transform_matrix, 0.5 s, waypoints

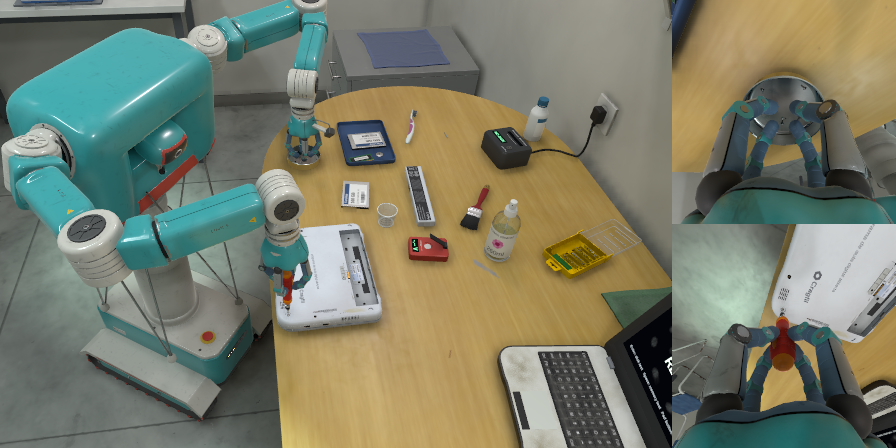R 569 -202 882, 2 1 -100, 98 19 2, 17, tips 0 -16 121, 14 0 122, 0 14 122, -16 0 122. L 333 292 775, 0 0 -100, 58 -82 0, 22, tips 0 17 123, 18 0 123, 0 -18 123, -18 0 123. Base. Camera 921 -764 1674, -30 65 -69, 90 44 3
right matrix: -0.186 0.982 0.021 0.569 0.982 0.186 0.006 -0.202 0.002 0.022 -1.000 0.882; gripper: 0.017; thumb: 0.000 -0.016 0.121; index: 0.014 0.000 0.122; middle: 0.000 0.014 0.122; ring: -0.016 0.000 0.122
left matrix: 0.818 0.576 -0.004 0.333 0.576 -0.818 0.000 0.292 -0.003 -0.003 -1.000 0.775; gripper: 0.022; thumb: 0.000 0.017 0.123; index: 0.018 0.000 0.123; middle: 0.000 -0.018 0.123; ring: -0.018 0.000 0.123
base: 0.000 0.000 0.000

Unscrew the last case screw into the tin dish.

right matrix: 0.833 0.553 0.009 0.570 0.553 -0.833 -0.011 -0.203 0.001 0.015 -1.000 0.880; gripper: 0.002; thumb: 0.000 0.015 0.098; index: -0.025 0.007 0.086; middle: 0.005 -0.026 0.084; ring: 0.023 0.008 0.087
left matrix: 0.818 0.576 -0.003 0.332 0.576 -0.818 0.001 0.292 -0.002 -0.002 -1.000 0.775
